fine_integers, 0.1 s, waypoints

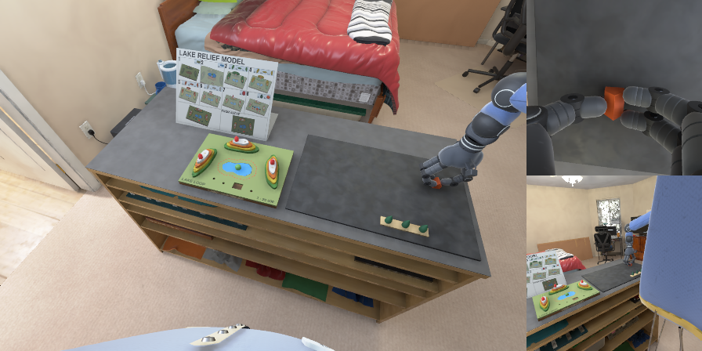R 763 -480 22, 0 1 -100, -1 100 1, 16, tips 0 -20 159, 15 19 160, -15 19 160. Base. Camera 131 7 718, 61 13 -78, 20 -98 -1
76297,-48048,2174,91,-31382,-83,1650,0,-2019,15860,1517,1886,15974,-1517,1876,15998,0,0,0

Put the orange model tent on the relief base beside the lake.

76297,-48048,2974,168,-31465,-81,181,0,-1346,15548,1517,1286,15762,-1517,1277,15769,0,53,-1
